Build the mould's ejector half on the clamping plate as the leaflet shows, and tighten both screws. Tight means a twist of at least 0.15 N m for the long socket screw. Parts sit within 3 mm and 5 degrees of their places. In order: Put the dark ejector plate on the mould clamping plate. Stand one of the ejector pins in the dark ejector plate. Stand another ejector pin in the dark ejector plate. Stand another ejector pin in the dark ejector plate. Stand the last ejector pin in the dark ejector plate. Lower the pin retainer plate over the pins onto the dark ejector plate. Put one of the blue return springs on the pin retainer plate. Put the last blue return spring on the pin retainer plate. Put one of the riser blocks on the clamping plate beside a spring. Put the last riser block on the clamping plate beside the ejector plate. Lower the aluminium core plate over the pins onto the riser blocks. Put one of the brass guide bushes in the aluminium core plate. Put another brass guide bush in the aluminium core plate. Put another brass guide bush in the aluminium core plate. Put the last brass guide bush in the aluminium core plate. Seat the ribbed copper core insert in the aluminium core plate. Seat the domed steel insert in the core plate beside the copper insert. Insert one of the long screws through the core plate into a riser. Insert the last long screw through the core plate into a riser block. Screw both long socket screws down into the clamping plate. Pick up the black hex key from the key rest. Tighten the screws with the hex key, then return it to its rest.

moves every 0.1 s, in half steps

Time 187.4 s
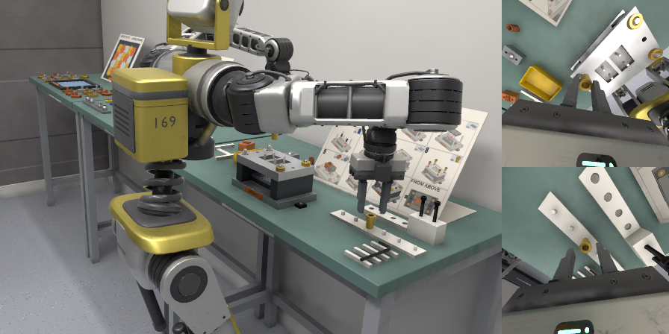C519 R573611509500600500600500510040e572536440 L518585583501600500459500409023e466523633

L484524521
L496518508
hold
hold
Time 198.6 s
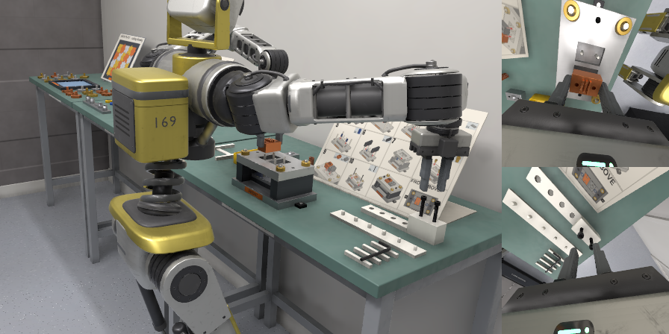C519 R604595501500600500600500510028e571532438 L516591569500600500419500442051e478523628

R526524484
R509518495
hold
hold
hold
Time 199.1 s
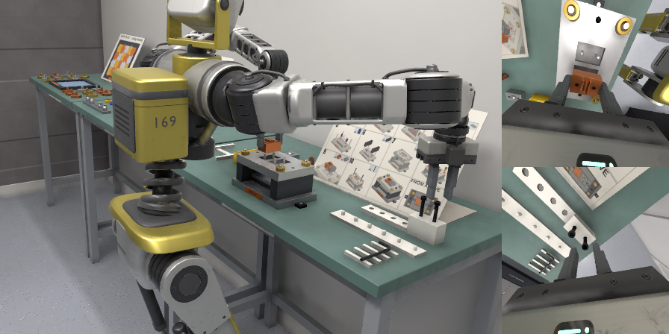C519 R606598500500600500600500510028e571534438 L516592569500600500419500442051e478523628

hold
L502498499
L502498499503500501500
L502498499
L502504499
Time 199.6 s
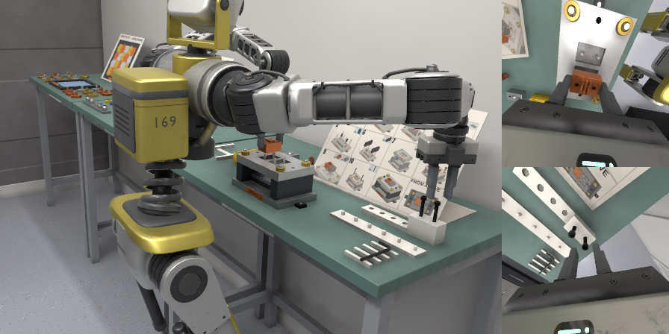C519 R606598500500600500600500510028e571534438 L516592568499600501419500442051e479523628

L501510502
L500514500
L500512500
L500506500
